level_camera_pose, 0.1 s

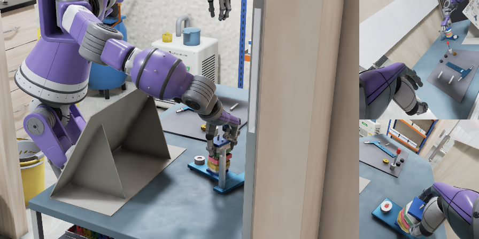R 110 706 1422, 0 100 1, 71 0 70, 53, tips 15 13 124, 24 80 125, 6 81 125, -10 43 56. L 139 506 2127, 0 100 0, -59 0 81, 39, tips 15 -20 124, 24 -73 125, 7 -74 126, -10 -41 66. Base. Camera 798, 0 40 92, 100 0 0
R527677606500600501571500570053t500500500i500500500m500500500r500500500 L535627782500600500441500581039t500500500i500500500m500500500r500500500 B500500500

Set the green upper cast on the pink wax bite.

R527677606500600501571500571038t500515498i500493499m500492498 Li500499500m499499500
